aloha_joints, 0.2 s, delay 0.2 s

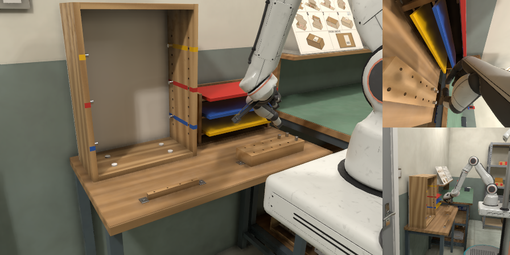R joints 6 31 128 -134 56 93, 568 -240 111, -9 -68 -72, 95 -27 13, 3, tips 24 49 155, 25 85 157, 9 62 106, -14 57 94, -30 56 84. Torso joints 515. Base. Camera -181 561 480, 80 -49 -35, -52 -85 0
[0.110, 0.543, 2.233, -2.338, 0.974, 1.619, 0.02, 0.024, 0.049, 0.155, 0.025, 0.085, 0.157, 0.009, 0.062, 0.106, -0.014, 0.057, 0.094, -0.030, 0.056, 0.084, 0.515, 0.000, 0.000, 0.000]

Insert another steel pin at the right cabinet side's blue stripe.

[0.242, 0.599, 2.193, -2.427, 0.874, 1.942, 0.02, 0.024, 0.049, 0.155, 0.025, 0.085, 0.157, 0.009, 0.062, 0.106, -0.014, 0.057, 0.094, -0.030, 0.056, 0.084, 0.515, 0.000, 0.000, 0.000]
